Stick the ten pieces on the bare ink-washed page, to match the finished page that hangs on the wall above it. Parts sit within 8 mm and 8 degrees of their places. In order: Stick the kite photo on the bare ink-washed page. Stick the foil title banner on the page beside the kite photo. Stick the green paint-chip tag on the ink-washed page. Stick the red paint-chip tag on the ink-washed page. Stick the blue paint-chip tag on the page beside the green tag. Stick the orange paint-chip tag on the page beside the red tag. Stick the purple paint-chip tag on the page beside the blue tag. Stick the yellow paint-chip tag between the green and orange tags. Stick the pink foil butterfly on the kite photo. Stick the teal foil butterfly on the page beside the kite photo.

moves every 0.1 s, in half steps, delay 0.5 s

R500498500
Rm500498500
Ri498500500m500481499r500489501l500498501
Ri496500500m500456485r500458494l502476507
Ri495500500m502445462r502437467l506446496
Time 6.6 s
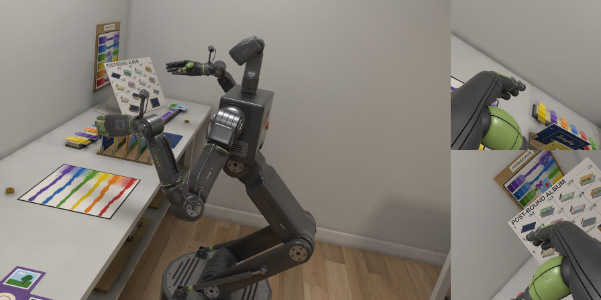C521 R451600768416525453451498587096t515488623i521606624m504606625r487607622l472604602e553647783 L420624610480529593597490524096t515512623i521394624m504394625r487393622l472396602e494672561

Rm502458456r503449447l507439468
Ri498500500m502482469r502476456l505461455
Rr501496479l501489465
Rm500499494l500501483
Rm500500495r500500498
R498496499r500501496l501500497 L498494499
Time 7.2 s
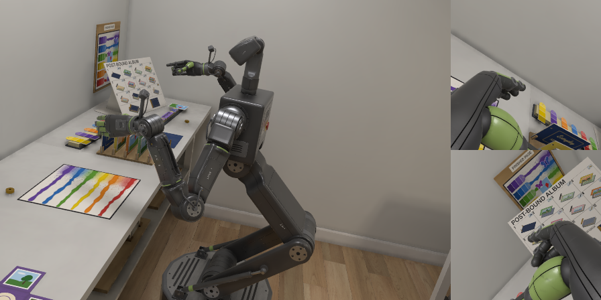C521 R451600768416525453451498587073t515488623i516605624m505548591r489543591l477550598e553647783 L420624610480529593597490524096t515512623i521394624m504394625r487393622l472396602e494672561

R498486499e500486500 L500484500e500486500
R500470500r500500498e501472498 L500472500e502472501
R500458500r500500499e500460500 L500458500e500460500
R500450500e498452503 L499450497e493454496
R500448500e499450504 L501448498e493452496
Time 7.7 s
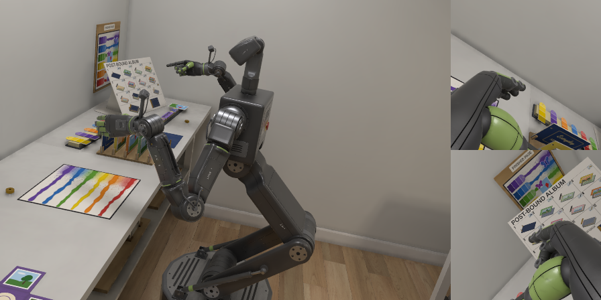C521 R451600768416525453450498587072t515488623i516605624m506544575r490540569l479539560e553646783 L420623610480529593597490524096t515512623i521394624m504394625r487393622l472396602e493672561

R501454498e499456502 L500456500e498456499
R501458498e500460500 L500458500e500458500
R500458500e500460500 L500458500e500460500
R500458500e500458500 L500458500e500460500
R500458500e500460500 L500458500e500460500
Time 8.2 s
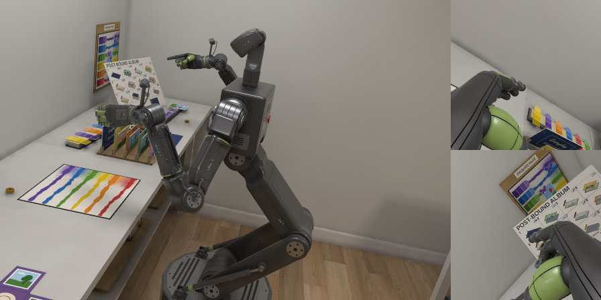C521 R451589768416525452450498587072t515488623i516605624m506544574r490540566l479539560e553636784 L420612610480529593597490524096t515512623i521394624m504394625r487393622l472396602e492661560

R500460500e501462498 L501460498e502460501
R500460500e501460498 L501460498e502460501
R501458498e500460500 L500458500e502460501
R501458498e500460500 L500458500e502460501
R501462498e499464497 L501462498e505462503
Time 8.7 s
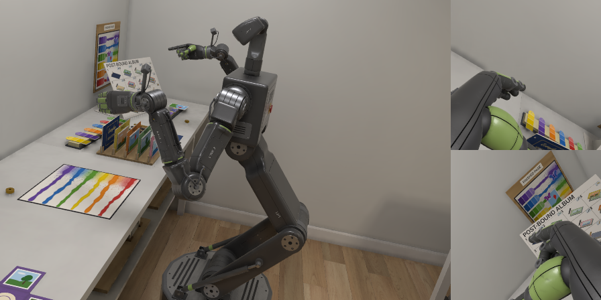C521 R451578768416525453450498587072t515488623i516605624m506544574r490540566l479539560e553624784 L420601611480529593597490524096t515512623i521394624m504394625r487393622l472396602e492650560

R501472498e503474492 L501474498e510470507
L501486498e508484506
hold
R501498498
hold
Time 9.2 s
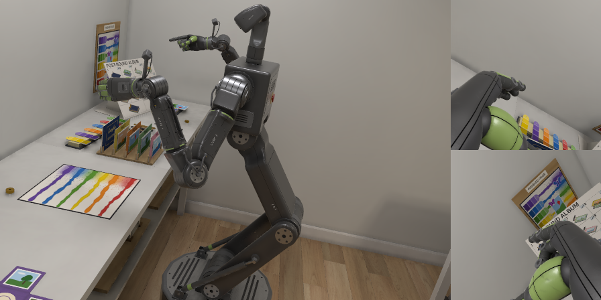C521 R451567768416525453450498587072t515488623i516605624m506544574r490540566l479539560e553614783 L420591610480529593597490524096t515512623i521394624m504394625r487393622l472396602e493639560

hold
hold
B506497503
B518491509
B533485516
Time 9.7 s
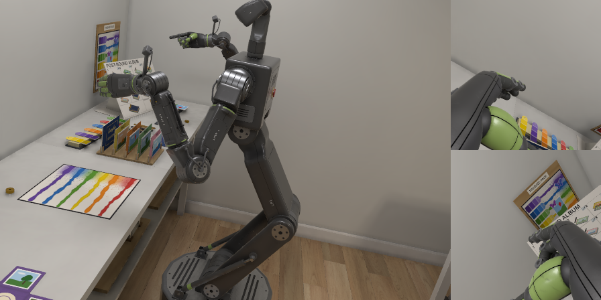C521 R451566768416525453451498587072t515488623i516605624m506544574r490540566l479539560e553612783 L420589610480529593597490524096t515512623i521394624m504394625r487393622l472396602e494637561

B544480520
B548478522
L494500506 B546478521
B538482518
B525488512
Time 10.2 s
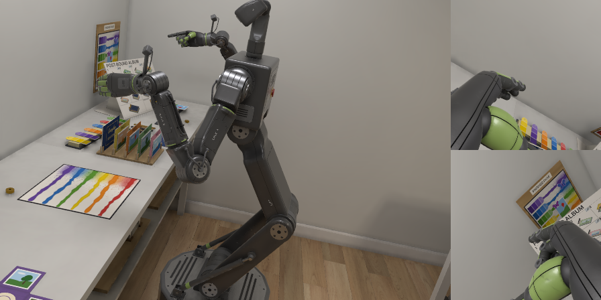C521 R444564769417524451448497586072t515488623i516605624m506544574r490540566l479539560e544612788 L417588611477529593596491526096t515512623i521394624m504394625r487393622l472396602e490637565

B511495506
hold
hold
hold
hold
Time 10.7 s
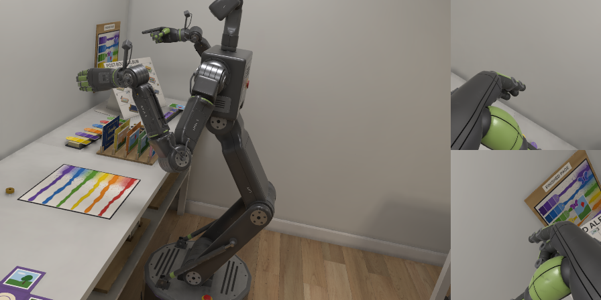C521 R415567779420525445443498582072t515488623i516605624m506544574r490540566l479539560e519612801 L399589620472530591594490533096t515512623i521394624m504394625r487393622l472396602e479637575

hold
hold
hold
hold
hold
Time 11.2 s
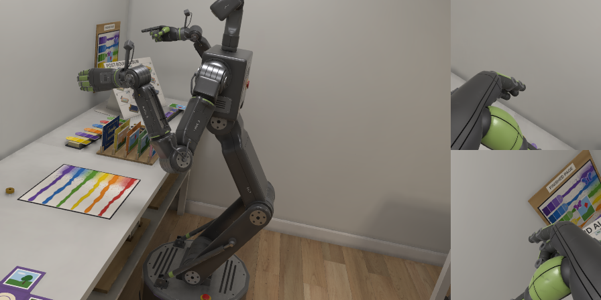C521 R416565777420525445442497582072t515488623i516605624m506544574r490540566l479539560e515612803 L400589618471529591594490533096t515512623i521394624m504394625r487393622l472396602e478637576

R502498497497498501500
R499496494492496502500
R500494490482494505500e501508496
R501490484473490508500e504514493
R503486481464484510500e505518489
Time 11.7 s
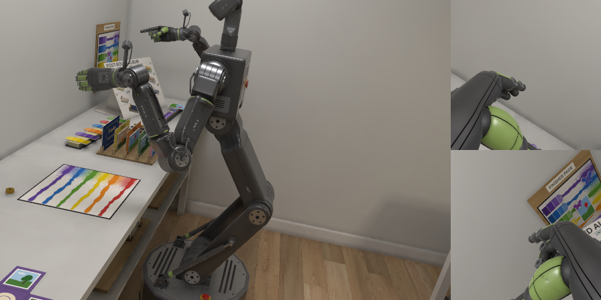C521 R415566778420525445442498582072t515488623i516605624m506544574r490540566l479539560e515612803 L399589619471529591594490533096t515512623i521394624m504394625r487393622l472396602e478637576

R505480482453480512500e505524486
R508474484442478514500e502528482
R513468492431478516500e506534480
R518462502423476518500e510536475
R524456518414474519500e512538472
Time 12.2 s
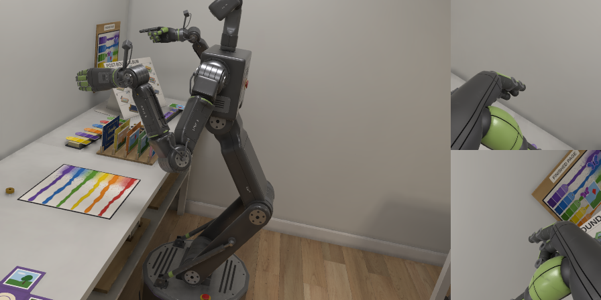C521 R415563774425509435436510576072t515488623i516605624m506544574r490540566l479539560e516615801 L399589619471529591594490533096t515512623i521394624m504394625r487393622l472396602e478637576

R531454540403474521500e512540467
R537458566395476523500e515544464
R543468594387476527500e517544461
R546486621382478529500e519544457
R551512646375480531500e521544451
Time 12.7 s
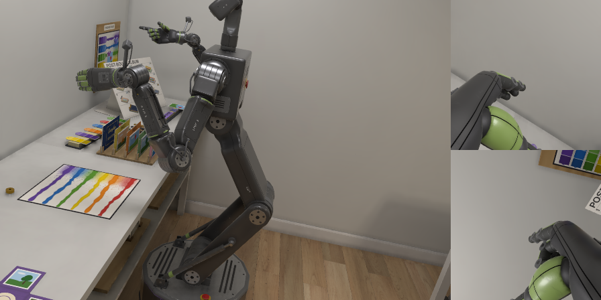C521 R419552774443452433418538543072t515488623i516605624m506544574r490540566l479539560e518624795 L399589619471529591594490533096t515512623i521394624m504394625r487393622l472396602e478637576

R558546665368482534500e523542448
R561582674364484536500
R563610671357482543500
R559628651359478552500
R554638624365480556500e519516469
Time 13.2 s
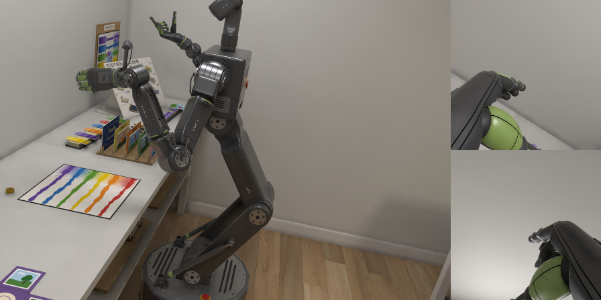C521 R432546804472404507405527483072t515488623i516605624m506544574r490540566l479539560e522635785 L399589618471529591594490533096t515512623i521394624m504394625r487393622l472396602e478637576

R548646597372486561500e520510477
R546652575377492564500e519508479
R543648551386500565500e516508480
R540638530393506565500e516504484
R535622512401512561500e514502490
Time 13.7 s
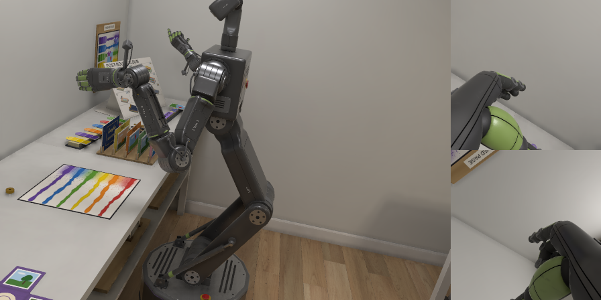C521 R449578849490471595416451476072t515488623i516605624m506544574r490540566l479539560e528642774 L399589619471529591594490533096t515512623i521394624m504394625r487393622l472396602e478637576

R533610501409518556500e513500492
R528598490416522552500e510500492
R526586484424522548500e509500494
R523576480431524541500e511500495
R520564477439524533500e509498497
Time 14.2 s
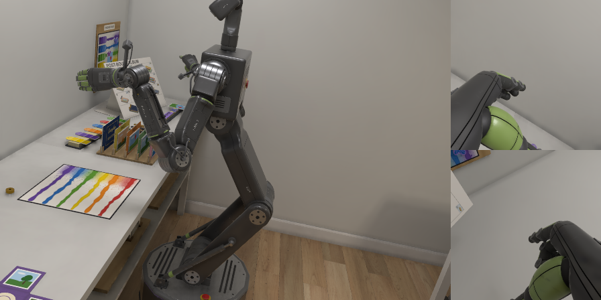C521 R460620862477560577460422549072t515488623i516605624m506544574r490540566l479539560e533644769 L400589619471529591594490533096t515512623i521394624m504394625r487393622l472396602e478637576

R517554475447524529500e507498497
R514546476454520525500e507500497
R512536479463518519500e507500497
R510526482472514513500e504500501
R507518486480510508500e503498499
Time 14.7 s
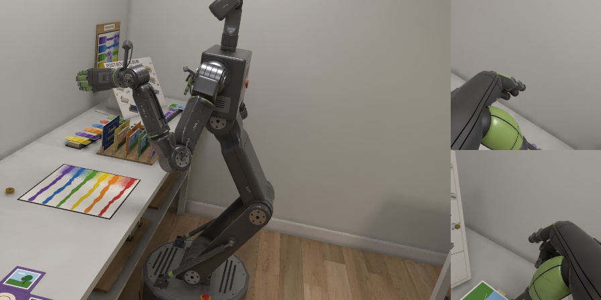C521 R465644855456584533502465594072t515488623i516605624m506544574r490540566l479539560e536644767 L400589619471529591594490533096t515512623i521394624m504394625r487393622l472396602e478637576

R506510492487506505500e502500501
Re499498502
hold
hold
hold
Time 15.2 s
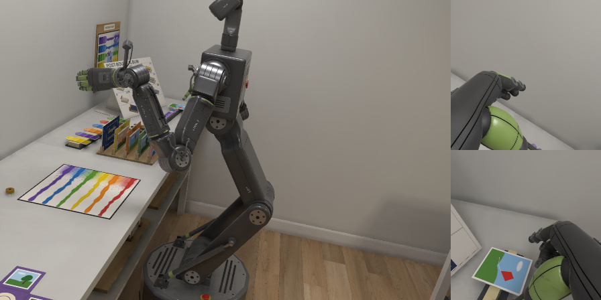C521 R468654849446583513520497598072t515488623i516605624m506544574r490540566l479539560e537644766 L400589619471529591594490533096t515512623i521394624m504394625r487393622l472396602e478637576

hold
hold
R498498499
R498496499
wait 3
R497504508t500509502i500491502
R493508517t500512501i500489501
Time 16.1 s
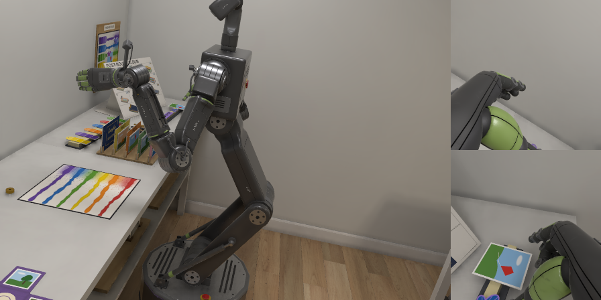C521 R468654849445582512521500598072t515488623i516605624m506544574r490540566l479539560e537644766 L400589619471529591594490533096t515512623i521394624m504394625r487393622l472396602e478637576

R490518522t500512501i500493501
R490524522t500504500i500496500
R490526518t500501500
R493524514500500500500t500508501i500489501m500500499r500500499l500500499
R495522511t500503500i500497500m501500500r500501500
R497518508t500512500i500488500m500500499r500500499l500500499
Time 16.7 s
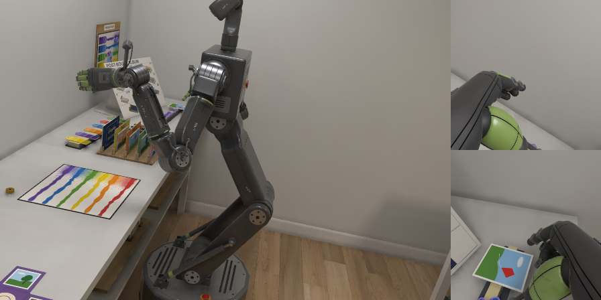C521 R467655851445582512521500598057t515498625i516596625m506544574r490540566l479539560e536643767 L400589618471529591594490533096t515512623i521394624m504394625r487393622l472396602e478637576

R498510503t500497499i500502499m500500501r500500501l500500501
Rt500497499i500504499l500500501
hold
R501498498
R498500499r500500499
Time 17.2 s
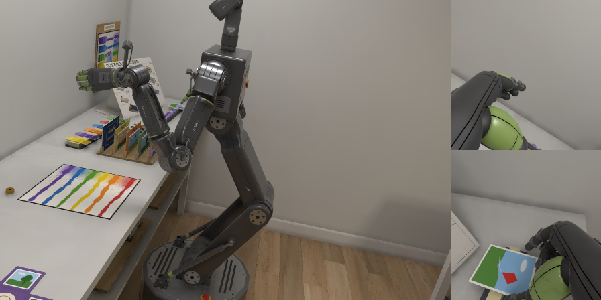C521 R465662856445582512521500598046t515505625i516588626m506544574r490540566l479539559e533644768 L400589619471529591594490533096t515512623i521394624m504394625r487393622l472396602e478637576

R487506505
R474512509497498501500
R469516513
R471518511497500501500
R483520508
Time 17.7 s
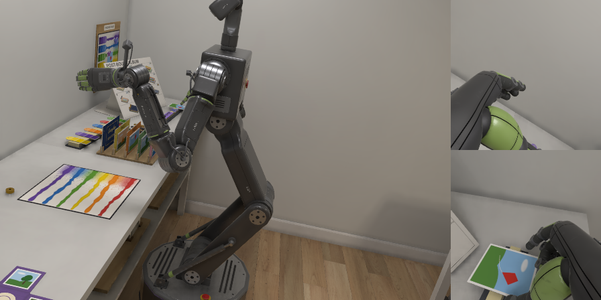C521 R465663856445583512521500598049t515503624i516591625m506544575r490540567l479539560e533644768 L400589619471529591594490533096t515512623i521394624m504394625r487393622l472396602e478637576

R494518506
R499516504
R499514504
hold
Ri499500500
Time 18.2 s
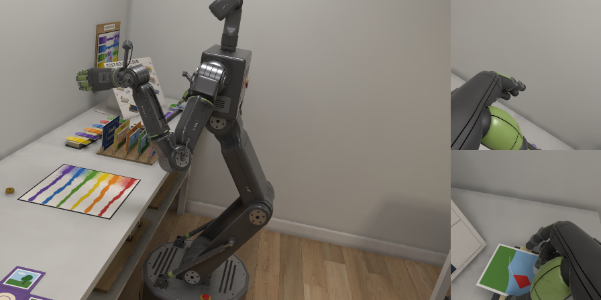C521 R459667858444582510520502598049t515503624i516591625m506544575r490540566l479539560e528644771 L399589619471529591594490533096t515512623i521394624m504394625r487393622l472396602e478637576

R501504498498500499500
hold
Rt500507501i499493501
R501502498t500507500
R502498497i499493500
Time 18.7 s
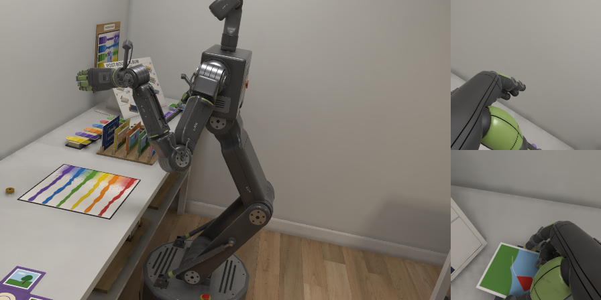C521 R458670860444582510520501598050t515503624i516591625m506544575r490540566l479539560e526644771 L400589618471529591594490533096t515512623i521394624m504394625r487393622l472396602e478637576

R502498497t499504500i499500500
Rt500504500
Rt500504500
Rt499500500i500499500
Rt500506500i500492500m500500498r500500499l500500499
Rt501513499i501485499m500500497r500500497l501500497
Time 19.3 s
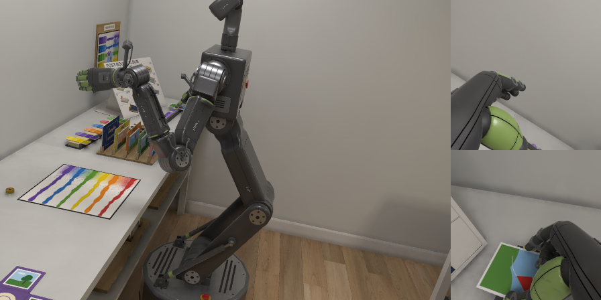C521 R458670860444583510520501598041t516509624i515587625m506544575r490540566l479539560e526644771 L400589619471529591594490533096t515512623i521394624m504394625r487393622l472396602e478637576

Rt501517498i501482499m500500497
Rm500500497r500500497l501501497
Rm500500497r500500497l501500497
Rm500500497
R500498500m500500497r500500497l500500498
R500494500m500500497r500500497l500500498e506496506
